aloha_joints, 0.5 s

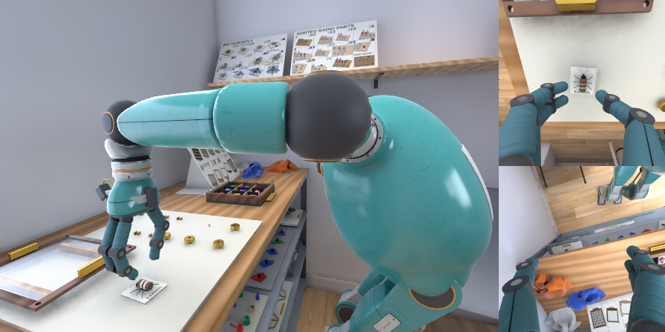R joints 143 116 -83 129 125 -110 -42, 291 -358 245, 0 0 -100, 0 100 0, 126, tips 0 -75 146, 12 74 147, -12 74 147. L joints 143 131 -122 104 -87 90 -83, 327 585 69, 1 2 -100, 12 -99 -2, 40, tips 0 29 145, 12 -28 146, -12 -28 146. Torso joints 413. Base. Camera -43 822 299, 51 -84 -17, -86 -52 -3
[2.501, 2.278, -2.128, 1.809, -1.527, 1.570, -1.440, 0.32, 0.000, 0.029, 0.145, 0.012, -0.028, 0.146, -0.012, -0.028, 0.146, 2.497, 2.031, -1.451, 2.251, 2.175, -1.926, -0.731, 1.00, 0.000, -0.075, 0.146, 0.012, 0.074, 0.147, -0.012, 0.074, 0.147, 0.413, 0.000, 0.000, 0.000]

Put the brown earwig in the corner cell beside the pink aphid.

[2.486, 2.273, -2.156, 1.813, -1.536, 1.526, -1.450, 0.28, 0.000, 0.025, 0.145, 0.012, -0.024, 0.146, -0.012, -0.024, 0.146, 2.497, 2.030, -1.451, 2.251, 2.175, -1.926, -0.731, 1.00, 0.000, -0.075, 0.146, 0.012, 0.074, 0.147, -0.012, 0.074, 0.147, 0.413, 0.000, 0.000, 0.000]
